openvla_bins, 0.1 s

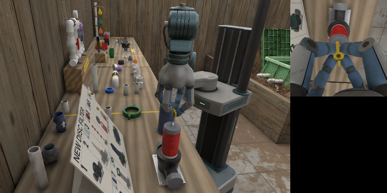R 89 44 647, -3 90 43, 84 26 -47, 15, tips 0 -17 157, 17 0 157, 0 17 157, -17 0 157. Base. Camera 558, 4 -90 -43

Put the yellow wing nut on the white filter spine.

128 131 128 128 128 128 1 128 128 128 128 128 128 128 128 128 128 128 128 128 128 128
